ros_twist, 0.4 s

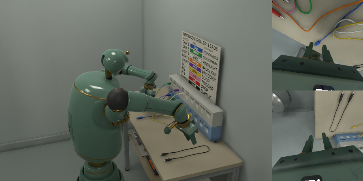R 409 -429 1017, 41 10 -91, -24 97 0, 31. L 393 238 887, -28 -14 -95, 45 -89 1, 31. Base. Camera -135 -1414 1766, 25 88 -40, 96 -28 -3

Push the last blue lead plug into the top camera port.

right_twist: {linear: {x: 0.000, y: 0.000, z: 0.000}, angular: {x: 0.00, y: 0.00, z: 0.00}}
right_gripper: {position: 0.031}
left_twist: {linear: {x: -0.093, y: -0.071, z: -0.076}, angular: {x: 0.02, y: -0.05, z: -1.06}}
left_gripper: {position: 0.031}
cmd_vel: {linear: {x: 0.000, y: 0.000}, angular: {z: 0.000}}
